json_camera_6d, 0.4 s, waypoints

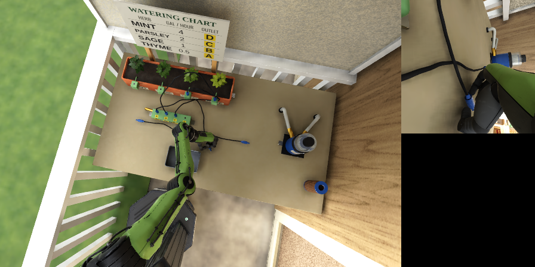R 48 76 1236, 25 71 66, 93 -37 5, 16, tips 17 25 106, 17 68 108, 6 44 74, -10 41 66. Base. Camera 1234, -1 -16 -99
{"arm": {"position": [0.048, 0.076, 1.236], "rotation": [-0.280, -0.604, 0.746, 0.927, -0.371, 0.047], "gripper": 0.016, "thumb": [0.017, 0.025, 0.106], "index": [0.017, 0.068, 0.108], "middle": [0.006, 0.044, 0.074], "ring": [-0.010, 0.041, 0.066]}, "base": [0.000, 0.000, 0.000]}

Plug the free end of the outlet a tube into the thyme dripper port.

{"arm": {"position": [0.048, 0.076, 1.238], "rotation": [-0.280, -0.608, 0.743, 0.928, -0.368, 0.048], "gripper": 0.012, "thumb": [0.018, 0.030, 0.106], "index": [0.018, 0.063, 0.107], "middle": [0.006, 0.044, 0.074], "ring": [-0.010, 0.041, 0.066]}, "base": [0.000, 0.000, 0.000]}
